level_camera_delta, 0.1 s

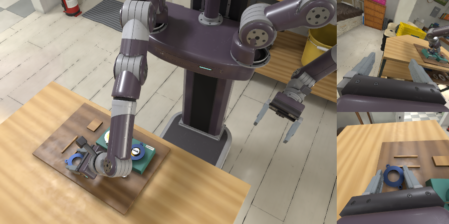R -313 841 450, -74 56 37, 40 -8 92, 54. L 322 756 509, -58 24 -77, -81 -12 57, 94. Base. Camera 876, -1 79 61, 100 1 0

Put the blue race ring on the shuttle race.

R501498501500500500491 L500500500500500500500 B500500500
